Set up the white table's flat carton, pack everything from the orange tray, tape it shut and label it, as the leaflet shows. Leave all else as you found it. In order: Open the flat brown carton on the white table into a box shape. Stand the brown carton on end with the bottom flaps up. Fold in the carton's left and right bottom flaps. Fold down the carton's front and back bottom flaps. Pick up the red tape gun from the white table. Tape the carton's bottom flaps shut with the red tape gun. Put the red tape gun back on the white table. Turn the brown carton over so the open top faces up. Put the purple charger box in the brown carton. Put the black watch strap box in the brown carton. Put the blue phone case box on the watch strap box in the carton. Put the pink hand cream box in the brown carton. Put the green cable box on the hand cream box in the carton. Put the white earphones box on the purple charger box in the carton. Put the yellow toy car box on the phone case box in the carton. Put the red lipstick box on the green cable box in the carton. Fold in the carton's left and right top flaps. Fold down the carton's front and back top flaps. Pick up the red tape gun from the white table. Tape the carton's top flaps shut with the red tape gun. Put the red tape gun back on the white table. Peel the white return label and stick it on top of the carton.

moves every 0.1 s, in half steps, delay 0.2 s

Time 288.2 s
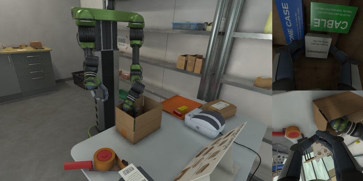C522 R452597461557581484565467568000t500496644i512503646m488506646e409604542 L490643475500600500429500430055t500536645i512463646m488463646e498594574

Lt500498500i500502500m500502500
L500502502t500501500i500499500m500499500
Lt500502500i500498500m500498500
Lt500503500i500497500m500497500
Lt500504500i500496500m500496500
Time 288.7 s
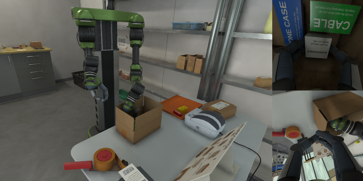C522 R452597461557581484565467568000t500496644i512503646m488506646e409604542 L490644475500600500429500430057t500537645i512463646m488463646e498594574

Lt500506500i500495500m500495500
Li500497500m500497500
hold
hold
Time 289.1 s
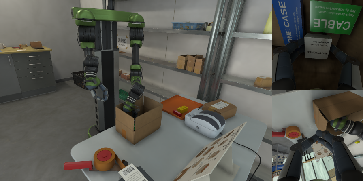C522 R452597461557581484565467568000t500496644i512503646m488506646e409604542 L490645475500600500429500430067t500542645i512458646m488458646e498594574

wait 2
L500482502
L500462502
L500426502
L500394502
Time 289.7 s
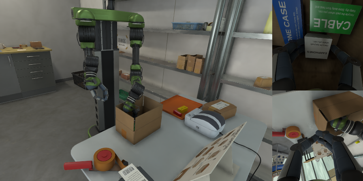C522 R452597461557581484565467568000t500496644i512503646m488506646e409604542 L490644475500600500429500430069t500544645i512457646m488457646e498594574

L500368502
L500354502
L505350505500498500500
L514354510500494500500t500495500i500504500m500504500
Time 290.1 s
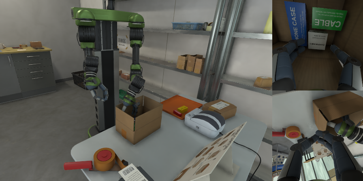C522 R452597461557581484565467568000t500496644i512503646m488506646e409604542 L490628475500600500429500430069t500544645i512457646m488457646e498592571

L544384528502484500500i500505500m500505500
L575414548502472500500t500495500i500505500m500505500
L606448566502462500500t500498500i500501500m500501500
L624468575500456500500t500494500i500504500m500504500
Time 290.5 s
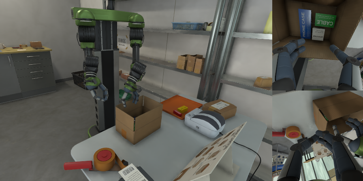C522 R452597461557581484565467568000t500496644i512503646m488506646e409604542 L492608476500600499431500428064t500541645i512460646m488460646e499590567

L631484581500452500500t500498500i500501500m500501500
L633494582500450500500t500495500i500504500m500504500
L633504582502450500500t500501500i500501500m500501500
L633512582502450500500
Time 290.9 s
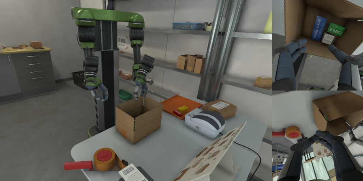C522 R453597461557581484565467568000t500496644i512503646m488506646e409604542 L512601488500600500451500413056t500536645i512463646m488463646e506594575

L633520580502450500500
L633524580500450498500
L631530581500452498500
L631536581500452498500
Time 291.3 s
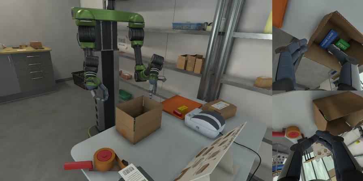C522 R453597461557581484565467568000t500496644i512503646m488506646e409604542 L531603499499600500474500404055t500537645i512464646m488464646e510596582

L628540579500452498500
L628544579502452498500
L626548579502452498500
L626554577502452500500
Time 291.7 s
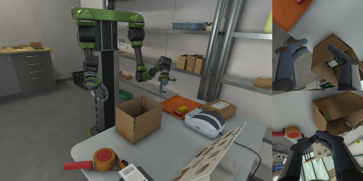C522 R453597461557581484565467568000t500496644i512503646m488506646e409604542 L554609513500600500503500400055t500537645i512464646m488464646e514599592

L624560575500454500500
L622564574500454498500
L618572574500456498500
L613576573500456498500
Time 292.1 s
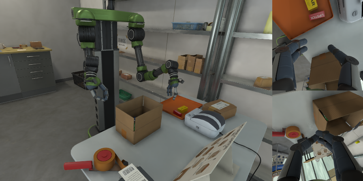C522 R453597461557581484565467568000t500496644i512503646m488506646e409604542 L574618524499600500529500404055t500537645i512464646m488464646e516600598

L609578567500460498500
L602576562500462498500
L582562551502470498500
L558546538500478498500
